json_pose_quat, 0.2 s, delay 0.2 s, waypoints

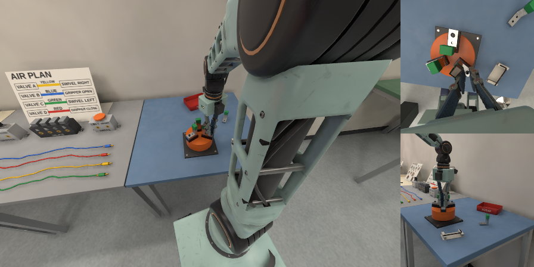R 384 -80 944, 0 0 -100, 25 -97 0, 13. Base. Camera -5 109 1391, 64 -22 -74, -33 -94 0
{"arm": {"position": [0.384, -0.080, 0.944], "rotation": [0.002, 0.992, 0.126, 0.000], "gripper": 0.013}, "base": [0.000, 0.000, 0.000]}

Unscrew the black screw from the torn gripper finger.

{"arm": {"rotation": [0.002, 0.865, 0.502, 0.001], "gripper": 0.000}}
